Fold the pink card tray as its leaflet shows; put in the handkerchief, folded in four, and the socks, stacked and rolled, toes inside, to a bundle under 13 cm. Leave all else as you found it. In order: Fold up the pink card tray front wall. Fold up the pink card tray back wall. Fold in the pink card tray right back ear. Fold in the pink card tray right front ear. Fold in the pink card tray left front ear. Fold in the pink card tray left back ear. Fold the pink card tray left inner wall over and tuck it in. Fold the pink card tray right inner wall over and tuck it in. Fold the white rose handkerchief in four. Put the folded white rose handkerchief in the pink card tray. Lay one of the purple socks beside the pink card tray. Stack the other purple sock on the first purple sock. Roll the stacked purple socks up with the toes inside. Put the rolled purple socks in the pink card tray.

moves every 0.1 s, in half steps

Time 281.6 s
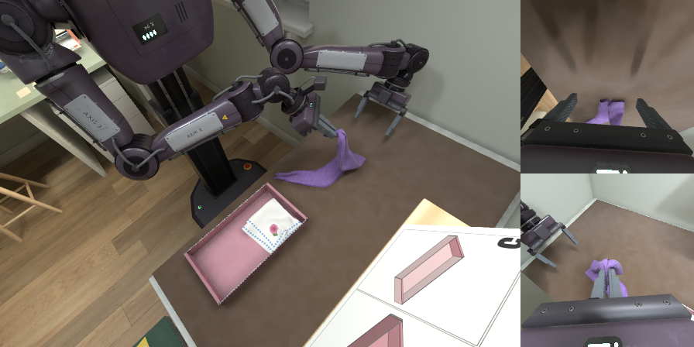C557 R531632361568572487482500402006e410608337 L571666395463587467566500425109e502604416

R510484508498498494500
R512480510498498494500
R516476513498498492500e518490495
R518474515498496492500e520490495
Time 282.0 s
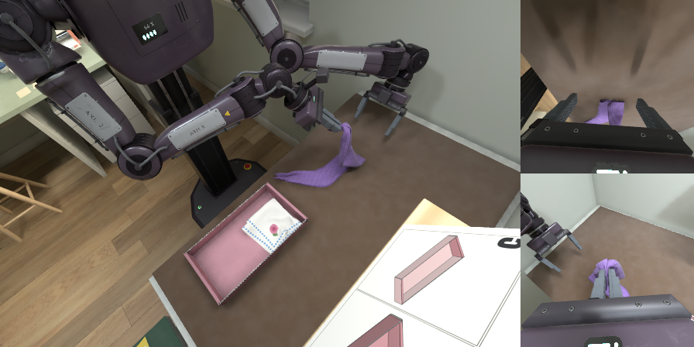C557 R534628363572568487483499401006e412607336 L571666395463587467566500425109e502604416

R521472517498496490500
R523472521498496490500
R525470523498496490500
R525472525500496490500
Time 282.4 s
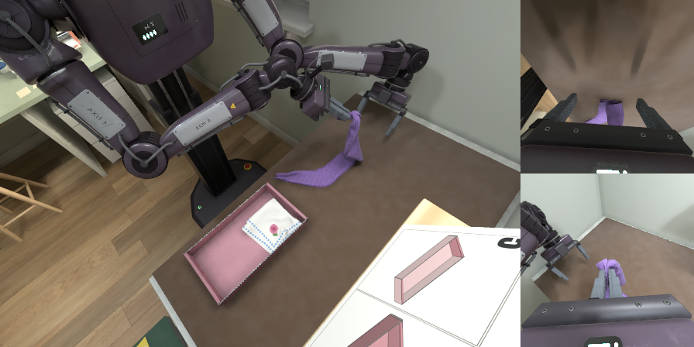C557 R540622368577563489486499401006e417604336 L571666395463587467566500425109e502604416

R525476527500498490500
R525478529498498490500
R521482527498498492500
R519486525500498494500
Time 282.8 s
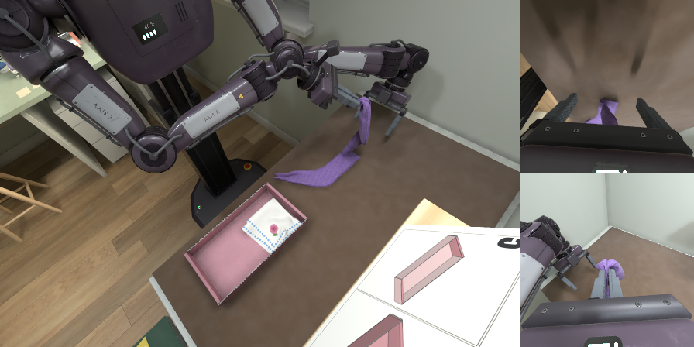C557 R547617374581557490488500401006e423602337 L571666395463587467566500425109e502604416

R515490523500498496500
R511490518498500496500
R510492514500500496500
R508492512
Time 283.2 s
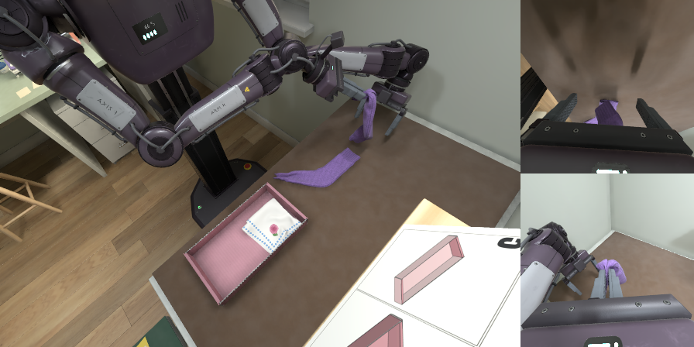C557 R550616378583555490488500401006e427600339 L571666395463587467566500425109e502604416

R502496506500500498500
hold
hold
hold
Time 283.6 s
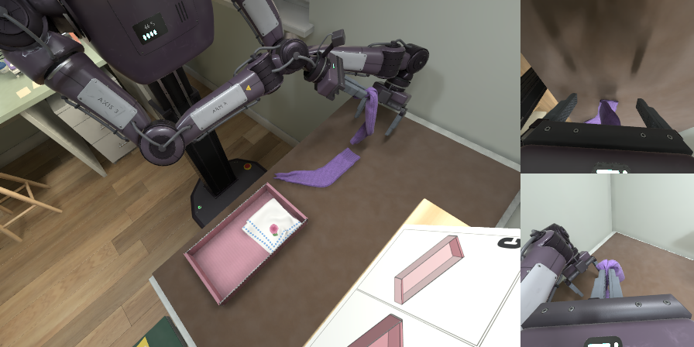C557 R551615379583554490488500401006e428600340 L571666395463587467566500425109e502604416

hold
hold
hold
hold
